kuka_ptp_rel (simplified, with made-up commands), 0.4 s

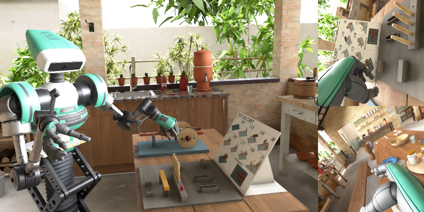R joints 16 7 9 137 -12 -75 86, 523 -327 351, 91 23 -34, 27 -96 8, 96, tips 15 -12 123, 21 106 124, 4 106 125, -13 107 122, -28 104 102. L joints 9 45 -6 131 12 -91 12, 453 345 165, 6 47 -88, -100 6 -4, 10, tips 15 -29 124, 15 -65 125, 6 -43 74, -10 -40 66, -21 -39 59. Torso joints 287. Base. Camera 1150 -837 603, -54 82 -19, 84 54 -4

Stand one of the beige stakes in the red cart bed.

L: PTP_REL {A1 18.60, A2 -10.80, A3 -19.01, A4 -11.57, A5 -8.91, A6 -4.21, A7 -2.19}
L: GRIP(10.2)
